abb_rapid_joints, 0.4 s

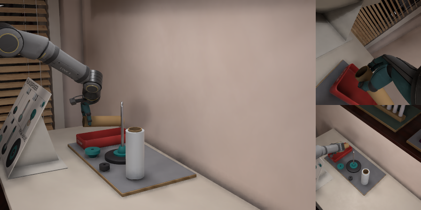R joints 4 55 12 69 44 52 -110, 589 155 879, 12 11 -99, 11 99 12, 35, tips 13 15 104, 18 62 105, 2 63 105. Torso joints 554. Base. Camera 148 -1105 1241, 50 84 -22, 86 -51 1
MoveAbsJ [4.0,55.2,11.8,69.5,43.6,52.0,-110.4], vmax, fine, tool0;
g_MoveTo 35.3;
Set_thumb [12.6,14.8,104.4];
Set_index [17.6,62.5,105.2];
Set_middle [2.5,63.0,105.1];
Set_torso [554.1];
Set_base [0.0,0.0,0.0];

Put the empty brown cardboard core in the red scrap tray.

MoveAbsJ [0.0,57.2,10.2,68.4,38.3,49.5,-113.9], vmax, fine, tool0;
g_MoveTo 20.4;
Set_thumb [13.9,35.3,99.5];
Set_index [16.8,48.2,102.1];
Set_middle [2.8,55.9,103.1];
